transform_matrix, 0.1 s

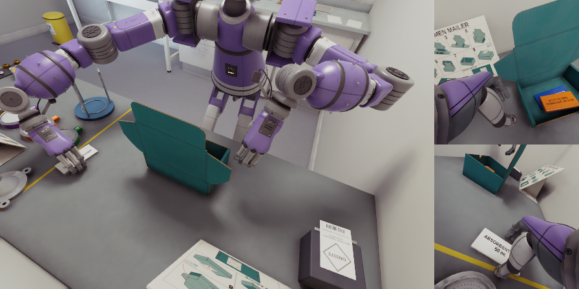R 595 -353 815, 0 0 -100, 22 97 0, 69, tips 15 5 125, 21 89 126, 4 89 125, -12 90 121. L 443 163 951, -19 -29 -94, -98 0 20, 40, tips 15 -19 124, 21 -74 125, 4 -74 125, -13 -75 121. Base. Camera 830 198 1378, -65 -18 -74, -35 93 8
right matrix: -0.975 0.223 -0.005 0.595 0.223 0.975 0.001 -0.353 0.005 0.000 -1.000 0.815; gripper: 0.069; thumb: 0.015 0.005 0.125; index: 0.021 0.089 0.126; middle: 0.004 0.089 0.125; ring: -0.012 0.090 0.121
left matrix: 0.059 -0.981 -0.187 0.443 -0.956 -0.002 -0.292 0.163 0.286 0.196 -0.938 0.951; gripper: 0.040; thumb: 0.015 -0.019 0.124; index: 0.021 -0.074 0.125; middle: 0.004 -0.074 0.125; ring: -0.013 -0.075 0.121
base: 0.000 0.000 0.000

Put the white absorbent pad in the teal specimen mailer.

right matrix: -0.975 0.223 -0.004 0.596 0.223 0.975 -0.001 -0.353 0.004 -0.002 -1.000 0.814; index: 0.021 0.088 0.126; middle: 0.004 0.088 0.125; ring: -0.012 0.088 0.121
left middle: 0.004 -0.075 0.125; ring: -0.013 -0.074 0.121
